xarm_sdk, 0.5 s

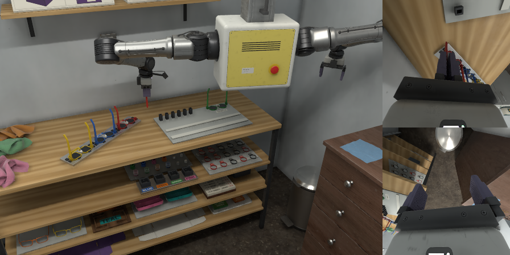R 241 -520 245, 0 0 -100, -57 -82 0, 94. L 319 454 161, 1 2 -100, -100 3 -1, 5. Base. Camera -1389 459 959, 85 -12 -51, -14 -99 0
right.set_servo_cartesian([240.5, -520.1, 245.2, -179.9, 0.1, -34.9])
right.set_gripper_position(850)
left.set_servo_cartesian([318.6, 454.3, 160.9, -179.3, 1.1, -91.9])
left.set_gripper_position(45)
base.move(0.0, 0.0, 0.0)

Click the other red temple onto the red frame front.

right.set_servo_cartesian([240.7, -520.1, 245.2, -179.9, 0.1, -34.9])
left.set_servo_cartesian([311.9, 513.9, 157.4, -179.9, 1.9, -123.8])
left.set_gripper_position(0)
base.move(-0.1, 0.0, 0.0)
